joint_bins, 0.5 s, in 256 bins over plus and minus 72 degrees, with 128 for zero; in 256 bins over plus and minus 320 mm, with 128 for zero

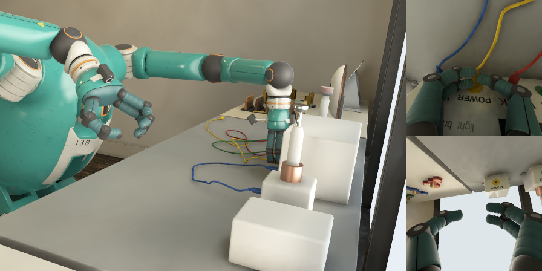R joints 79 117 -40 140 57 -67 -4, 510 -381 1003, 78 -25 -57, 30 95 1, 37, tips 0 -28 129, 12 27 130, -12 27 130. L joints 116 37 -71 52 88 -86 -49, 685 79 858, 12 -7 -99, 1 100 -7, 3, tips 0 13 132, 12 -5 132, -12 -8 133. Torso joints 361. Base. Camera 872 -971 1189, -35 90 -25, 92 38 8

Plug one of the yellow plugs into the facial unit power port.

128 127 128 127 128 128 128 74 128 128 128 128 128 128 128 128 128 129 124 128 119 128 128 123 0 128 128 128 128 128 128 128 128 128 128 128 128 128
